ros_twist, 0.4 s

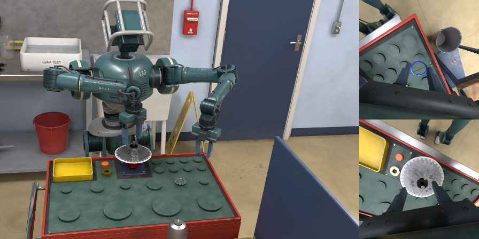R 441 -73 1105, 0 0 -100, -50 87 0, 64. L 516 216 1042, 2 -1 -100, 75 66 1, 41. Base. Camera 1816 -495 1898, -82 37 -43, 37 92 9

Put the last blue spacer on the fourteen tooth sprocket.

right_twist: {linear: {x: 0.010, y: -0.115, z: 0.051}, angular: {x: 0.01, y: 0.00, z: 1.81}}
right_gripper: {position: 0.054}
left_twist: {linear: {x: -0.033, y: -0.126, z: 0.169}, angular: {x: 0.02, y: 0.02, z: 0.00}}
left_gripper: {position: 0.032}
cmd_vel: {linear: {x: 0.000, y: 0.000}, angular: {z: 0.000}}
